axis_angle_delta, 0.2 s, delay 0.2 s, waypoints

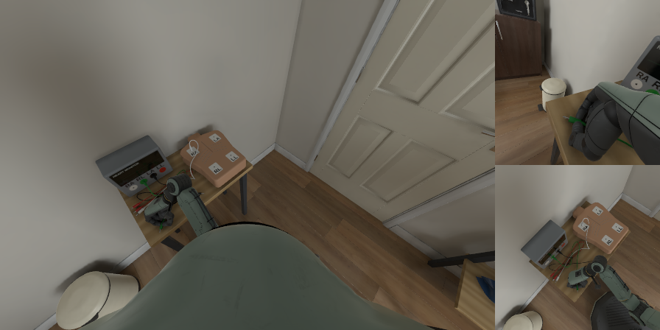R 339 370 -3, -34 1 -94, 12 99 -3, 0, tips 22 43 128, 25 68 130, 8 53 88, -14 48 79. Base. Camera 104 -2 749, 60 -2 -80, -3 -100 0

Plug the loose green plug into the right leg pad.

position: 0.0 0.0 2.4; rotation: 0.99 -0.12 -0.10 0.2; thumb: 0.2 1.7 -0.9; index: 0.3 -1.6 -0.9; middle: 0.0 -0.1 -0.7; ring: 0.0 0.0 -0.5
base: 0.0 0.0 0.0
